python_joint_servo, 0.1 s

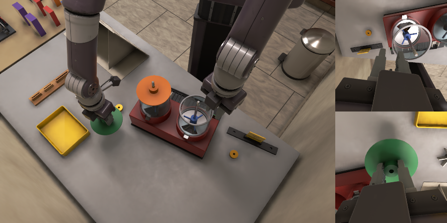R joints 14 67 24 61 0 29 0, 508 -298 954, -2 1 -100, -24 -97 0, 29. L joints -20 34 33 83 0 30 -11, 453 45 1102, 0 0 -100, -52 -85 0, 24. Torso joints 954. Base. Camera 756 -4 1667, -42 -12 -90, -27 96 0
right.servo_j([0.238, 1.173, 0.417, 1.062, 0.004, 0.504, 0.005])
right.gripper.move(0.029)
left.servo_j([-0.351, 0.589, 0.570, 1.449, -0.003, 0.527, -0.196])
left.gripper.move(0.024)
torso.move(0.954)
base.move(0.000, 0.000, 0.000)

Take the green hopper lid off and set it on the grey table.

right.servo_j([0.254, 1.372, 0.372, 0.908, 0.005, 0.496, 0.005])
right.gripper.move(0.018)
left.servo_j([-0.368, 0.589, 0.555, 1.439, -0.005, 0.554, -0.119])
